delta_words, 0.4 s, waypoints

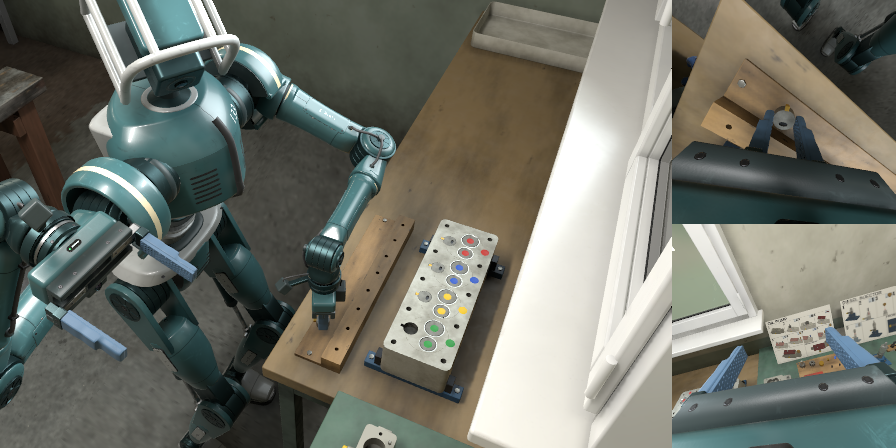R -191 554 410, 85 27 -45, -47 2 -88, 110. L -3 1095 790, 0 100 0, -1 0 100, 29. Base. Camera 1142, 2 71 70, 100 -2 0

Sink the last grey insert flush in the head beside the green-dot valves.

R right 0 L right 24 up 81 near 9 cw 9 close 7 B500500500
